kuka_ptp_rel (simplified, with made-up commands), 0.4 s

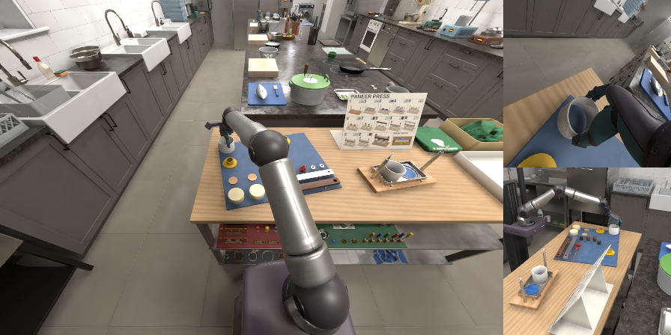R joints -21 58 1 47 0 37 -1, 752 293 922, 0 0 -100, 92 39 0, 79, tips 15 0 125, 24 94 126, 6 94 126, -10 40 61, -21 40 55. Torso joints 626. Base. Head 0 48. Camera 23 155 1510, 67 0 -74, 0 -100 0

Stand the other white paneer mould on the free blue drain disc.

PTP_REL {A1 3.97, A2 -9.86, A3 -1.45, A4 11.53, A5 0.56, A6 -1.58, A7 0.88}
GRIP(64.2)
SET_ring({ring_x 0.1, ring_y 1.0, ring_z -3.6})
SET_little({little_x -0.8, little_y 0.8, little_z -2.9})
